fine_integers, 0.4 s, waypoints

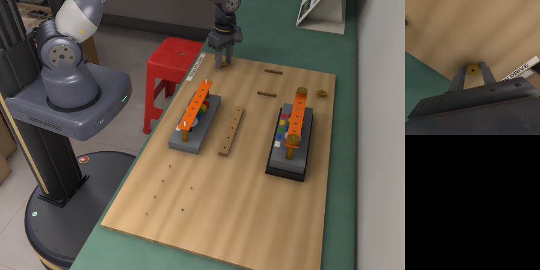R 412 361 829, 0 0 -100, -40 -92 0, 39. Base. Camera 773 -647 1521, -29 66 -70, 92 40 0
41192,36051,82865,30737,-6436,49,3852,0,0,0

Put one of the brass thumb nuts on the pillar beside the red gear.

41186,36002,82886,30740,-6438,55,0,2,-1,-1
